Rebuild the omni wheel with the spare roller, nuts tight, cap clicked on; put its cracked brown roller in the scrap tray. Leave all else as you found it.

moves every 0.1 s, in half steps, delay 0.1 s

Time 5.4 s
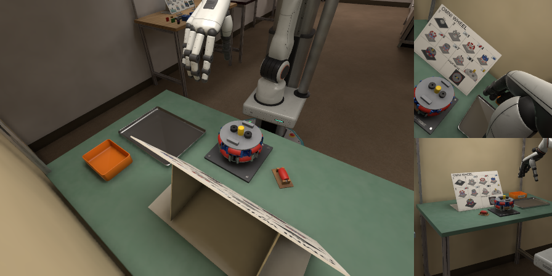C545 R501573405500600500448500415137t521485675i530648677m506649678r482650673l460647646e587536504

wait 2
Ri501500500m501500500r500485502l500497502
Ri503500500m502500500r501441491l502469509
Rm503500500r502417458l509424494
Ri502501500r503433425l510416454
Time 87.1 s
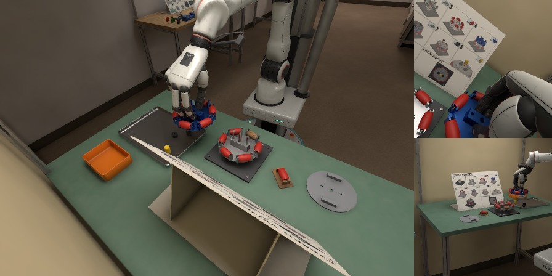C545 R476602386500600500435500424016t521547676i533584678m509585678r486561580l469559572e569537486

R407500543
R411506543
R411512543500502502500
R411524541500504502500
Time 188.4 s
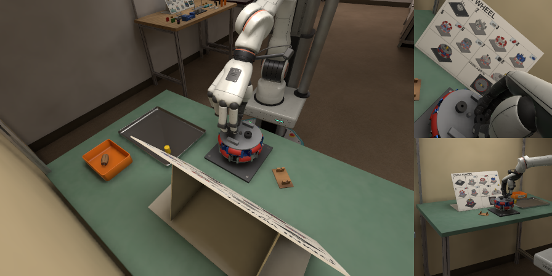C545 R514610372501600500441500420013t521550676i533583677m509584677r486561580l469559572e577536493

R500504502502556500500
R500504502502566500500
R500502502502578502500
R500502500504586502500
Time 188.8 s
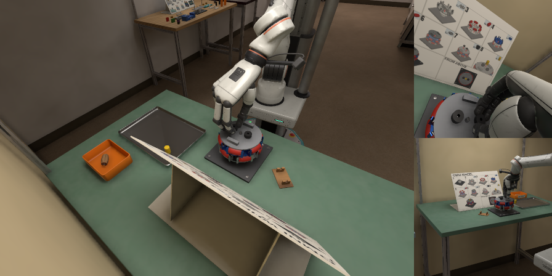C545 R515610372501600498408500460013t521550676i533583677m509584677r486561580l469559572e576536487

R500502500504590500500
R500502500504586500500t502516495i498493497m499493497
R500502500504554500500
hold
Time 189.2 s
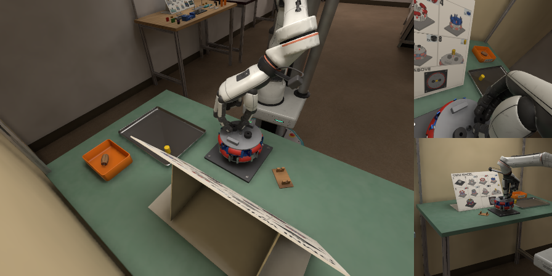C545 R515610371499600499402500521013t521550676i533583677m509584677r486561580l469559572e573540470

R500500504502504498500
hold
hold
R500496504
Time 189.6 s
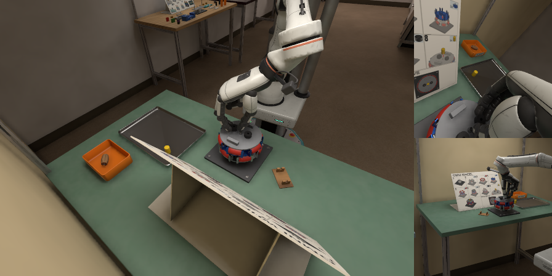C545 R515610371500600500403500525013t521550676i533584677m509584677r486561580l469559572e572540469

R500492504
R500492504
hold
hold
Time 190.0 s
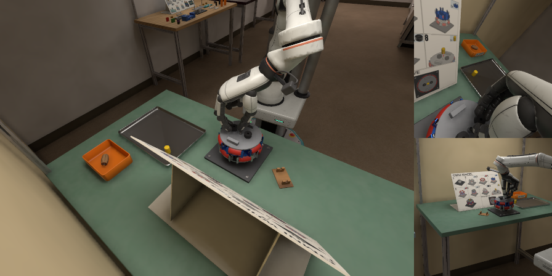C545 R515610371500600500403500525013t521550676i533584677m509584677r486561580l469559572e572540469

Rt501508498i499496499m500496499
Rt499500500i500499500m500499500
Rt500499500i500501500m500501500
Rt500499500i500501500m500502500
Rt500498499i500502499m500502499
R500496502t500498500i500502500m500503500
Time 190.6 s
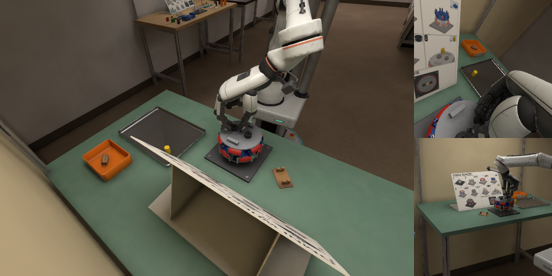C545 R515609371500600500403500525018t521547676i533586677m509586678r486561580l469559572e572540469

Rt500497500i500504500m500503500
Rt500497500i500503500m500503500r500500501l500500501
Rt500497500i500502500r500500504l500500504
Rt500497500i500501501m500502500r500496508l501497507
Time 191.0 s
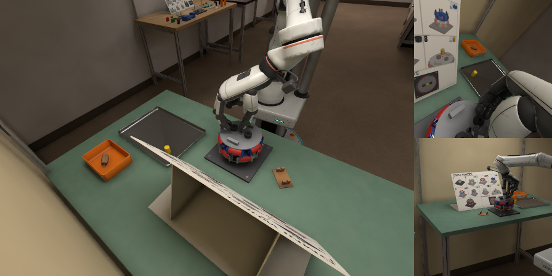C545 R515609371500600500403500525025t521544676i533590677m509590677r486561581l469559573e572540469

R490496494t500497500i500502501m500503500r500498505l500498504
R472490480i500502501m500503501r500496506l501498506
R462494481500498500500r500498505l501498504
R460508495l501498504
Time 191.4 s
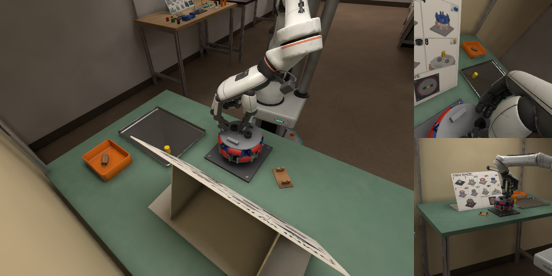C545 R511608368500600500403500525031t521541676i533592678m509593678r486557589l469556581e570542465

R466512513t500499501i500501500r500500503l500500502
R470508524t500501500r500501502l500500502
R479500532r500501502
R495498538t496501500
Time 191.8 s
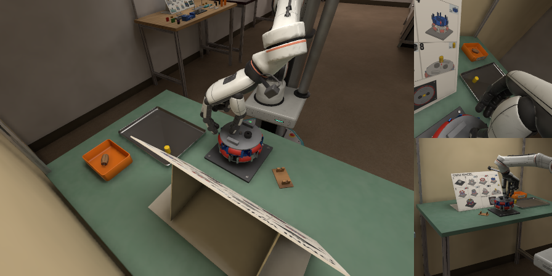C545 R504610370501600500403501524034t526538677i533593678m509593678r486557593l469555584e569541467

R509498538t491503500l501500500
R525498532t486500500
R536500515t487494501
R538504495t492489501
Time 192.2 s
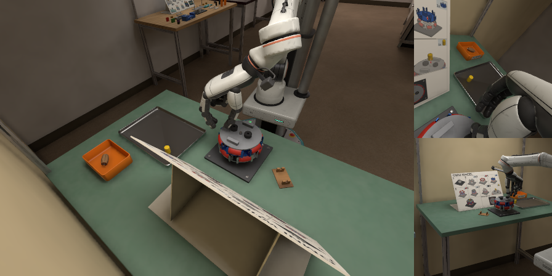C545 R506609376500600499403500525023t520550675i533593678m509593678r486557594l470555585e571539473

R534498479t498487502
R526488470t503487502
R511486468t507491502
R492492470t507498501
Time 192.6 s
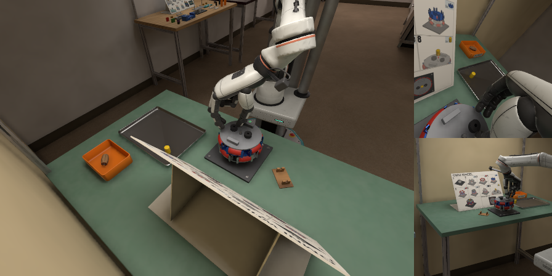C545 R512608372500600500403500524036t516536677i533593678m509593678r486557594l470555585e572540468

R476502480t504503500
R468512497t503505500
R468514513
R470508524t500503499
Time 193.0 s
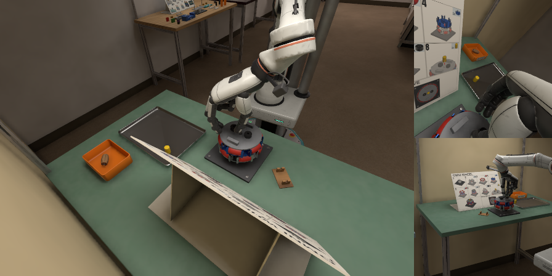C545 R507610368500600500403500524035t522537677i533593678m509593678r486557594l470555585e569542465

R479500532t498504499
R493498538t495505499
R509498538t491504499
R528500530t489499500
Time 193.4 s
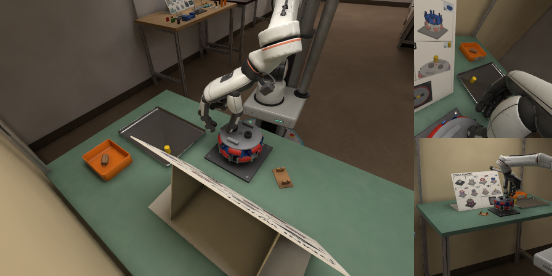C545 R503610374500600500403500525027t527545676i533593678m509593678r486557594l470555585e570540470

R538500513t491494501
R538502495t495490502
R532498481t499487502
R526488470t503487503
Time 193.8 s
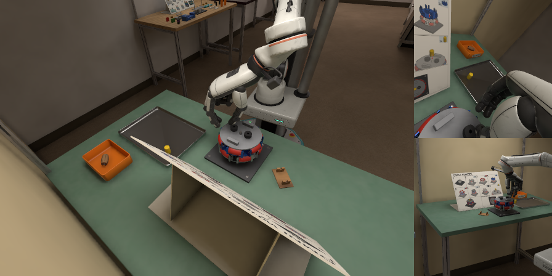C545 R510610375500600500403500524025t513547675i533593678m509593678r486557594l470555585e572539472

R513484466t508489502
R493490468t508496501
R476504480t504502500
R468514497t502505500
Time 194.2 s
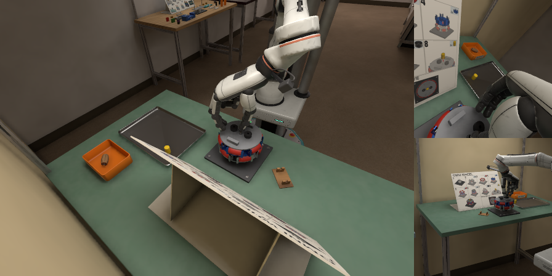C545 R511608369500600500403500524038t519534677i533593678m509593678r486557594l470555585e571541466

R468514513
R472506524t500504499
R480498530
R493498538t495505499
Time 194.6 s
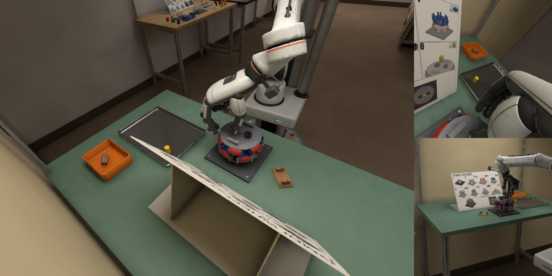C545 R504610370500600500403500524035t527537677i533593678m509593678r486557594l470555585e569541467

R509498538t491504499
R528500530t489499500
R538502513t492494501
R538502495t495490502
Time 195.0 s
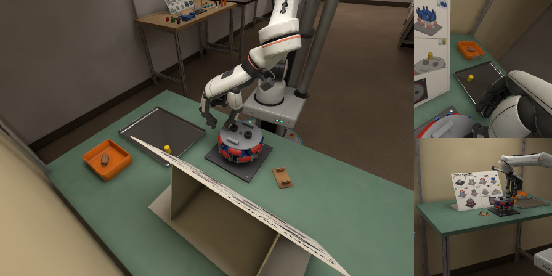C545 R506610376500600499403500525023t519549674i533593678m509593678r486557594l470555585e571539473

R532496479t499488503
R526486470t503487503
R513484466t509490502
R493490468t509496501
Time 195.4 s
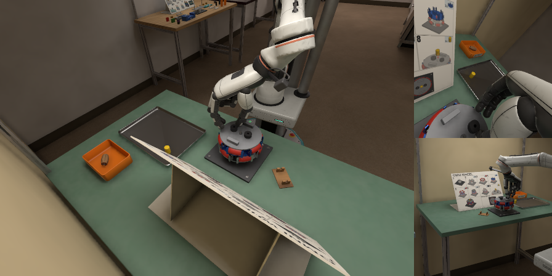C545 R512608372500600500403500524035t516537677i533593678m509593678r486557594l470555585e572540468

R476504480t504502500
R468512497t502505499
R468514513t500505499
R472506524
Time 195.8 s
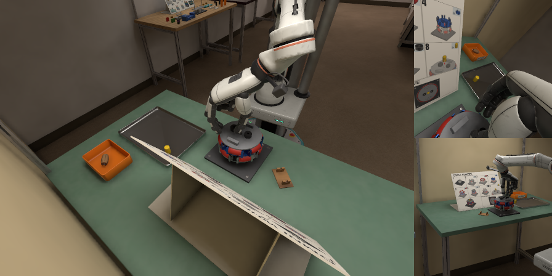C545 R507610368500600500403500524035t522537677i533593678m509593678r486557594l470555585e569542465

R482500530
R493498538t495504499
R509498538t491503499
R528500530t489498500
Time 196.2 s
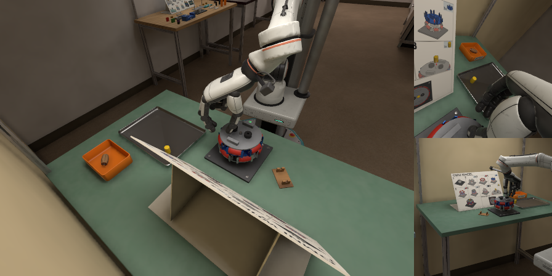C545 R503610374500600500403500525027t527545676i533593678m509593678r486557594l470555585e570540470

R538502513t492494501
R538502493t495490502
R534496479t499488503
R526486470t503487503
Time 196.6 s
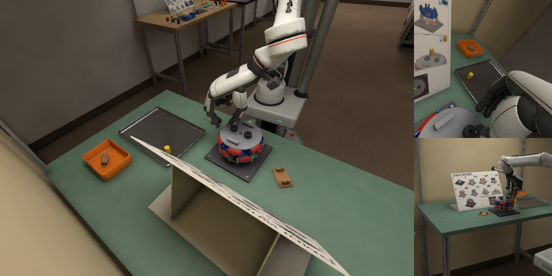C545 R510610375500600500403500524026t513547674i533593678m509593678r486557594l470555585e572539471

R517480468t508490503
R506484472t508496501
R500492482t504503500
Rt502505499
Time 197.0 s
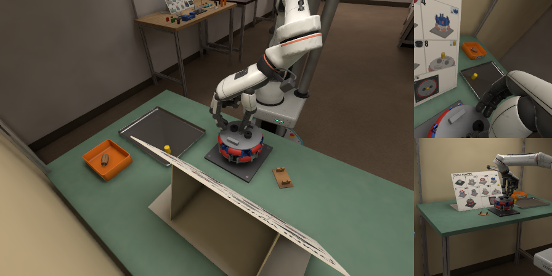C545 R513607369500600500403500524038t520534678i533593678m509593678r486557594l470555585e571541466

R500496502
Rt500502499
Rt500501500
hold
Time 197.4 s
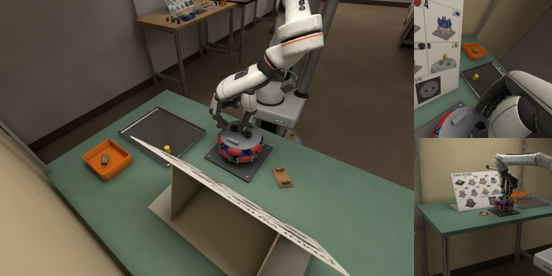C545 R513607368500600500403500524033t521540677i533593678m509593678r486557594l470555585e571541466

hold
R498498502
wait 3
R490500500
R480506498
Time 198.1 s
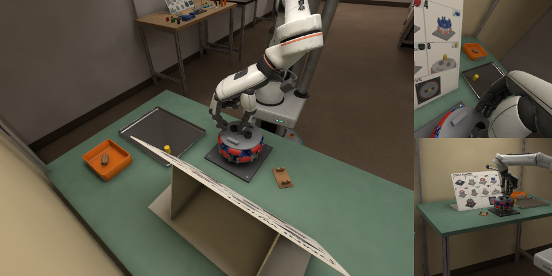C545 R512607368500600500403500524033t521540677i533593678m509593678r486557594l470555585e571541466

R472514502
R470518510
R470512520
R474504528
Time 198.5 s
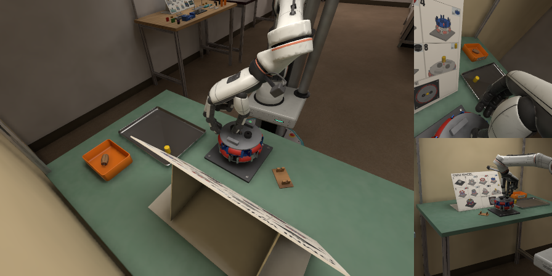C545 R506610369500600500403500524034t523538677i533593678m509593678r486557594l470555585e569542465

R485500534t496503499
R501500538t493503499
R517500534t488502499
R532498523t488496500
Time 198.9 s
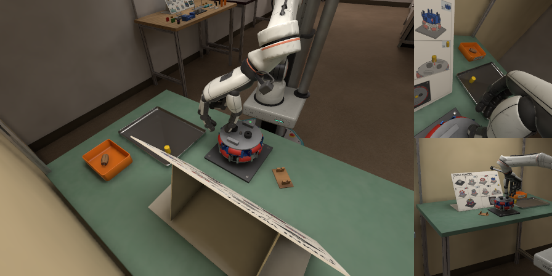C545 R503610375500600500403500525026t526546675i533593678m509593678r486557594l470555585e570540471

R538500503t492493501
R536498487t496490502
R530490474t501489503
R521482468t505489503
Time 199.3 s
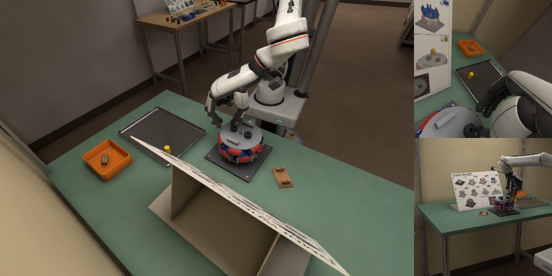C545 R510610375500600500403500524029t512543675i533593678m509593678r486557594l470555585e572539471

R503486466t508494502
R482496472t506500500
R470508488t503504499
R468516505
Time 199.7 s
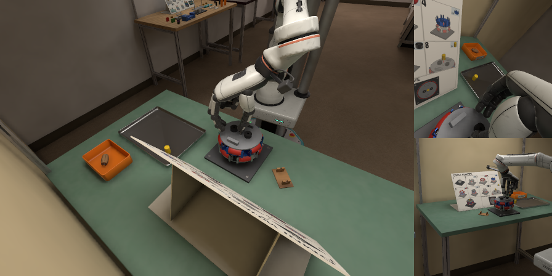C545 R509608368500600500403500524036t520536677i533593678m509593678r486557594l470555585e570542465

R470512518
R474504528t499503500
R485500536t497504499
R501500540t494504499
